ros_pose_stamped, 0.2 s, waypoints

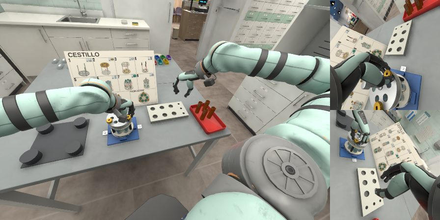R 397 -371 202, 0 0 -100, 94 34 0, 28, tips 13 19 104, 20 60 105, 5 59 105. L 467 -149 114, 0 1 -100, -54 84 1, 15, tips 14 -26 104, 20 -53 105, 5 -54 105. Base. Camera 139 -54 498, 52 -47 -71, -60 -80 9
right_pose: {position: {x: 0.3969, y: -0.3707, z: 0.2023}, orientation: {x: 0.572, y: 0.820, z: 0.000, w: 0.003}}
right_gripper: {position: 0.0280}
right_thumb: {thumb_x: 0.0127, thumb_y: 0.0189, thumb_z: 0.1043}
right_index: {index_x: 0.0203, index_y: 0.0596, index_z: 0.1051}
right_middle: {middle_x: 0.0052, middle_y: 0.0594, middle_z: 0.1049}
left_pose: {position: {x: 0.4668, y: -0.1493, z: 0.1145}, orientation: {x: -0.283, y: 0.959, z: 0.005, w: 0.001}}
left_gripper: {position: 0.0150}
left_thumb: {thumb_x: 0.0140, thumb_y: -0.0261, thumb_z: 0.1041}
left_index: {index_x: 0.0201, index_y: -0.0534, index_z: 0.1051}
left_middle: {middle_x: 0.0049, middle_y: -0.0541, middle_z: 0.1050}
base: {forward: 0.0000, left: 0.0000, turn_left: 0.000}

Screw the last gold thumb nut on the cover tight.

right_pose: {position: {x: 0.3968, y: -0.3712, z: 0.2022}, orientation: {x: 0.572, y: 0.820, z: 0.000, w: 0.003}}
right_gripper: {position: 0.0281}
right_thumb: {thumb_x: 0.0128, thumb_y: 0.0191, thumb_z: 0.1043}
right_index: {index_x: 0.0203, index_y: 0.0597, index_z: 0.1051}
left_pose: {position: {x: 0.4684, y: -0.1501, z: 0.1145}, orientation: {x: -0.064, y: 0.998, z: 0.003, w: -0.002}}
left_gripper: {position: 0.0000}
left_thumb: {thumb_x: 0.0128, thumb_y: -0.0351, thumb_z: 0.1019}
left_index: {index_x: 0.0194, index_y: -0.0496, index_z: 0.1041}
left_middle: {middle_x: 0.0049, middle_y: -0.0496, middle_z: 0.1038}
